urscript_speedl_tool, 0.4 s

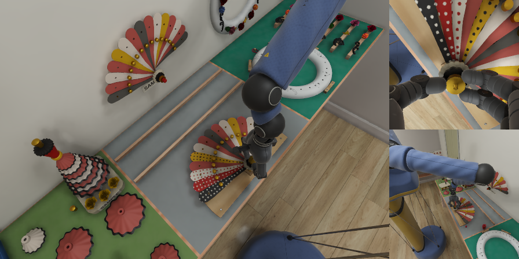R 154 744 296, 0 100 1, -17 -1 98, 19, tips 0 -22 159, 15 20 161, -15 19 161. Base. Camera 1590, -6 86 51, 100 8 0

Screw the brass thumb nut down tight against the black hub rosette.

speedl(in_tool([0.002, 0.000, 0.000, 0.02, -0.02, 1.79]), a=5)
rq_move(251)
set_thumb([0.000, 0.013, -0.005])
set_index([0.000, -0.010, -0.004])
set_middle([0.000, -0.007, -0.002])
set_base([0.000, 0.000, 0.000])
